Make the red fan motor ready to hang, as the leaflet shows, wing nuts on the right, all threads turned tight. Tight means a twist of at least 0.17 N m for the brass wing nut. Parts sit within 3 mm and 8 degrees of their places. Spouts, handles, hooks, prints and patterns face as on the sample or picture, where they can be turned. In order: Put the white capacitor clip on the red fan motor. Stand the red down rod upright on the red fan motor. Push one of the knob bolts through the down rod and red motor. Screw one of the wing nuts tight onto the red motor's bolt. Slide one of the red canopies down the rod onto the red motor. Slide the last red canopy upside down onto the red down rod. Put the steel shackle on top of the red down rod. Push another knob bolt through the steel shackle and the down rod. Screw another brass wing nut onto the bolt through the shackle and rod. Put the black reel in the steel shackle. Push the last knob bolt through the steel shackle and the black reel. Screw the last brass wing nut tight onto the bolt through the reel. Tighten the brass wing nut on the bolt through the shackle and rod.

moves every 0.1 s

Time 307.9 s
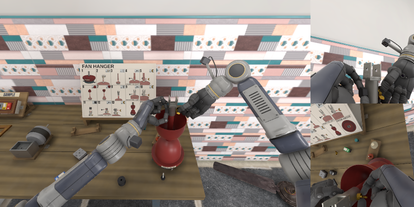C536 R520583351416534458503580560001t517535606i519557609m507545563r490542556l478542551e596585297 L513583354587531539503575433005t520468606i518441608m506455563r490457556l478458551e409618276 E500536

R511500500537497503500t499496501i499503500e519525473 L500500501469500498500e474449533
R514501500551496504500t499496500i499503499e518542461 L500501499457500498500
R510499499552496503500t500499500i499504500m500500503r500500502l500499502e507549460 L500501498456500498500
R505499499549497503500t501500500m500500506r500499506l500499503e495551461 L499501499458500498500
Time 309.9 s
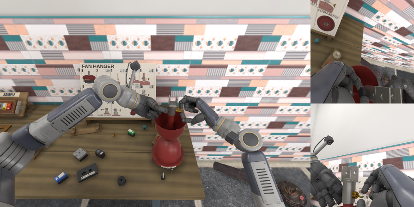C536 R522583354412536532492424564002t518534606i519559607m507543574r490540565l479539559e581630260 L513584351590536475503438421005t520468606i518441608m506455563r490457556l478458551e406577302 E500536

R487498498501502500500i500496500 Lt500489495i503513493
R495499498500501500500t500499500i499500500 Lt499490495i502512493
R498500498491501499500t501501499i500498499 L501499498508500500500
R498500498478501499500t501504497i501495498m500500497r500501498l500500498 L502499498519500501500e492502494
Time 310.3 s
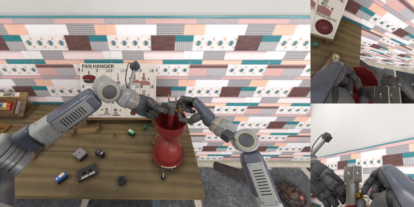C536 R519583354413540530493431572001t517535606i519558607m507543574r490540565l479539559e581630260 L513584351589539477502445416005t518467606i518441608m506455563r490457556l478458551e405578301 E500536

R499499498470502499500t501501499i501498499r500500497 L501500499525500501500t501491496
R499499498464502499500t501503499i500497500m500500497l500500497 L500500499530500501500
R499500499459503498500t501504498i500497499m500500497r500501498 L500500499535500501500e491516487
R499500499455503498500t501505498i500496499r500501498l501501498 L501499500538500502500t500491497
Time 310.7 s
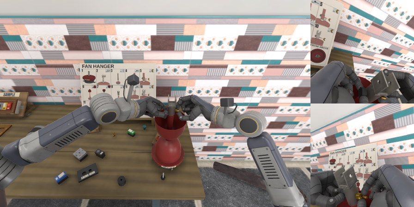C536 R519584353415552506495480598001t516534606i519557607m507544570r490540562l478539556e593619271 L512584353589546498503490400005t519467606i518441608m506455563r490457556l478458551e400582296 E500536

R500499499454504498500t502506497i501495498m500500498 L501499499539500501500
R500499498453504498500t502507497m500500498r499501498l500501498 L501499498539500501500
R499499498453503498500e503453538 L501499498539500501500
R499498498453503498500t502508496i501493497m500501498r500501498l500500498 L501498499539500501500
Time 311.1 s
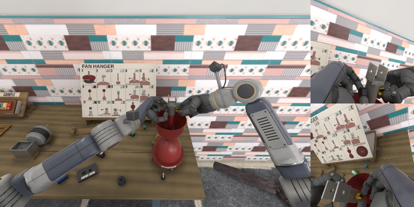C536 R520584351415546475501550587001t516535606i519557607m507544567r490542560l478541554e598599288 L513583354588541524502548412005t518467606i518441608m506455563r490457556l478458551e402602287 E500536

R499498498453503498500 L501499499539500501500
R499498499465502499500t503510495i501492496m500501498r500501498 L501500499529500501500
Rm500500498r500501498l500501499 L500500499513500501500
R499499498497500500500m500500497r499501498l500501498
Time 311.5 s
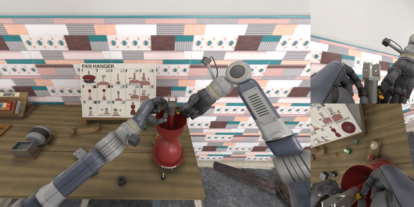C536 R520583351415534461504580560001t517535606i518557608m507545565r490543558l478541553e594589297 L513583354588532536501574433005t518468607i518441608m506455563r490457556l478458551e408616277 E500536

Rr500501498 L501500499
Rt503509496
Rt502506497i501494497r500500499 Lt500488494i503514491
R499499499t500502499i500498499r500500501 Lt500487493i503515490
